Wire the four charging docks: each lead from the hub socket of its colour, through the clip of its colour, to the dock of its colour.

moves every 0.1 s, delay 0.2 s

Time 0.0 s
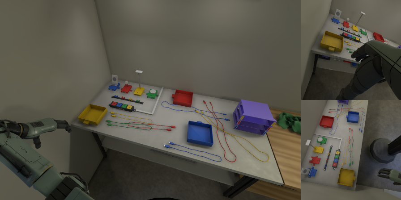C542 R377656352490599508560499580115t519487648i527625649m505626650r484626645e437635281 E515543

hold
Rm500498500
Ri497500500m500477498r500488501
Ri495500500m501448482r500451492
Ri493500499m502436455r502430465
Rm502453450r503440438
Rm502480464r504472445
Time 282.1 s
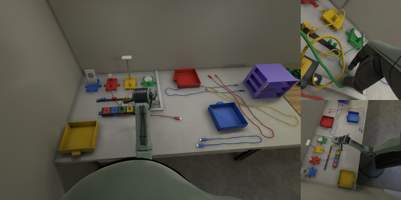C551 R500678386517598504508495600011t519535648i521578650m508552589r487549579e497664278 E483551

R498486503500490499500
R497486505500485497500
R495489508500482495500
R494493509500479495500
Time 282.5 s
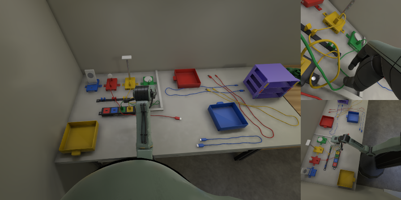C551 R499673387519598505497496600012t520534648i521578650m508552589r487549579e497662281 E483551

R495496509501478494500
R495497509502478494500
R495498508503478495500
R495499508503479495500
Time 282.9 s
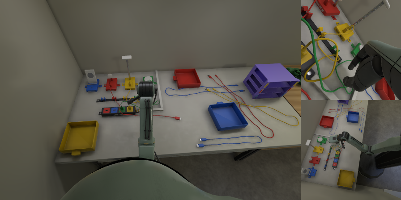C551 R497670391525596513464497593012t520534648i521578650m508552589r487549579e499661285 E483551

R495500508503479495500
R496501508504478496500
R497502508505478496500
R496502508505478496500
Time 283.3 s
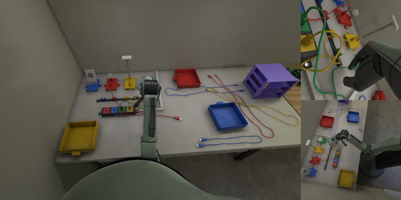C551 R495670395526593526435497576012t520534648i521578650m508552589r487549579e501660287 E483551

R496502508505478497500
R497503507505479497500
R498503506504483498500
R498502505503488498500
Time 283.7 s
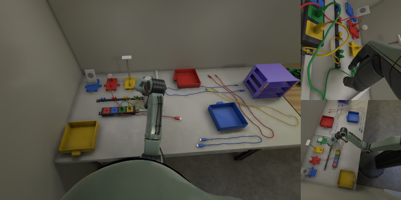C551 R493671399520589542413496549012t520534648i521578650m508552589r487549579e503659289 E483551

R499501503502493499500
hold
hold
R501505500
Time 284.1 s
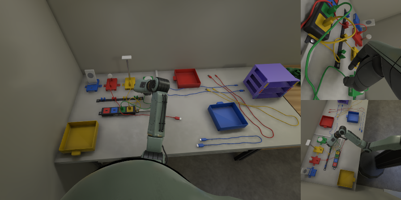C551 R492671401515586548406497535012t520534648i521578650m508552589r487549579e504658291 E483551

R501510500499501500500
R500512500
R500512501
R500510501
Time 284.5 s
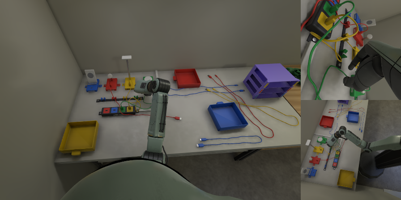C551 R492674402515587547407497535012t520534648i521578650m508552589r487549579e504659290 E483551

R500506500
R500503500
hold
hold
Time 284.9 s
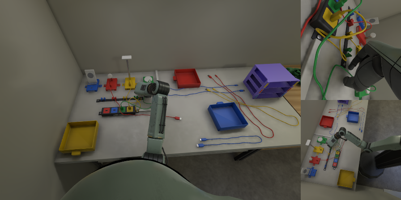C551 R492678402515587547407497535012t519534648i521578650m508552589r487549579e504659289 E483551

Rt500503500i500498500
Rt500504500i500496500
hold
Rt500504500i500496500
Rt501504500i501496500
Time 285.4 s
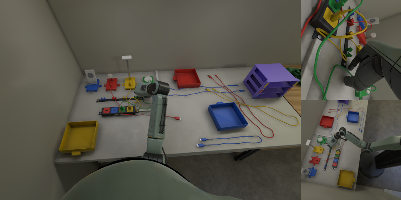C551 R492678402515587547407497536007t519537648i521574650m508552589r487549579e504659289 E483551

Ri501496500
Rt501504500i501496500
Rt500504500i500496500
Ri500495500
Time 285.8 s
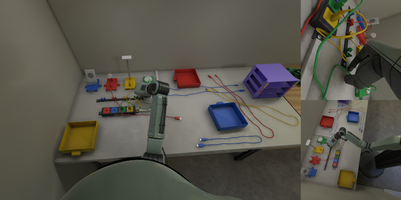C551 R492678402515587547407497535002t519541648i522571650m508552589r487549579e504659289 E483551

Rt500504500i500495500
Rt500504500i501494500
Rt500504500i501494499
Rt500504500i501493498
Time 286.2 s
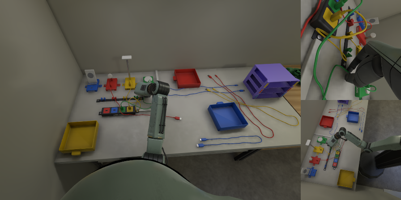C551 R492678402515587547407497535000t519545649i522567651m508552589r487549579e504659289 E483551

Rt500505500i501493498
Rt500505500
Rt500502499i501497499
Rt500507498i501491498m500500499r500500499
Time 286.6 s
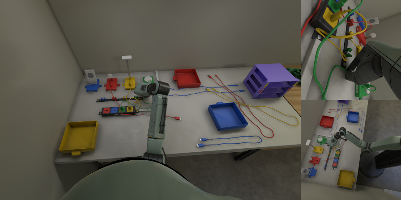C551 R492678402515587547407497536000t520548650i522566651m508552589r487549579e504659289 E483551

R500499501499500501500t501511496i502486496m500500496r500500496
R499495502496499502500t501514495i503484495
R497489504492497503500t500512496i502487496m500500496r500500496
R496483506488496504500t500508497i501492497m500500496r500500497
R494482506487495504500i501493498m500500496r500500497
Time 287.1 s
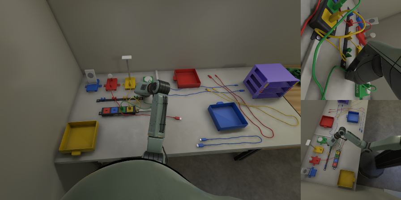C551 R492676402513589544406496535000t520548649i523563650m508552586r487549576e505656294 E483551

R491484506488492503500i501493498m500500496r500501497
R488487506489490502500t500510498r500501497
R486489506490489501500t500511497i501492497m500501498r500501498
R485493505493489501500t500512497i502491497m500501498r500501498
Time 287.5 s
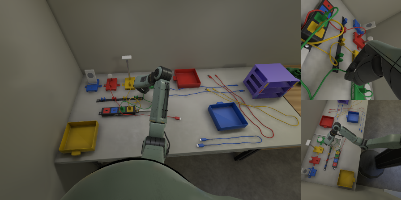C551 R488669404505596527403497525000t520546649i522562650m508553581r487549572e506646309 E483551

R484498504497489500500t500512496i502489496m500501497r500501498
R485502502500490500500t500513496i502487496r500501498
R489503502501493500500t500511496i502488496m500500498r500501498
R493503501501496500500t500510497i502490497
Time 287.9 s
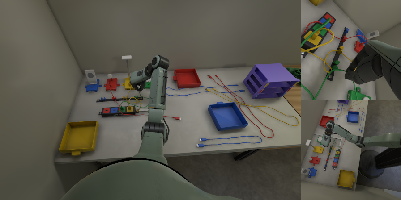C551 R481668406500598519400499508000t520548649i522563651m508554578r487551569e504639317 E483551

Rt500508498i501492498
Rm500500502r500499502
hold
Rm500500502r500499502
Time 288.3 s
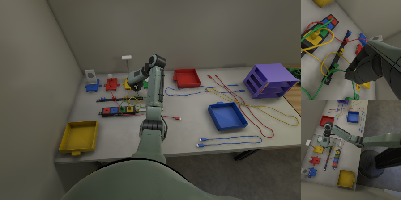C551 R478668406499598520400499503000t520548650i522563651m508554577r487551568e504639317 E483551

R499500500500502500500m500500502r500500501
R499500499500506500500r500500501
R498501499500511500500
R498501499500515500500
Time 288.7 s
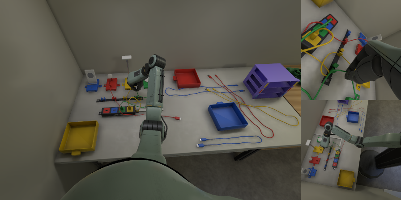C551 R478668406500598520400499507000t520548650i522563651m508554580r487551570e504640316 E483551

R498503499501516500500t500509497i501491497
R498506499502515500500t500510497i502490497m500500499r500500499
R498507499502511499500t500512496i502489496m500500498
R498507499502507499500t500513496i502488496m500500497r500501498
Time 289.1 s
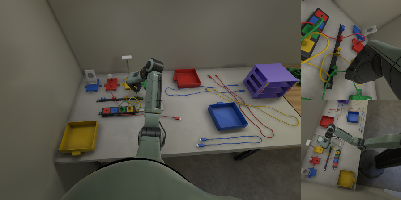C551 R478670406505598521405498530000t520548650i522563650m508554580r487551570e502646310 E483551

R499506499502504500500t500511496i502489496r500501498
Rt500508498i501492498
Rm500500501r500499501
Rm500500502
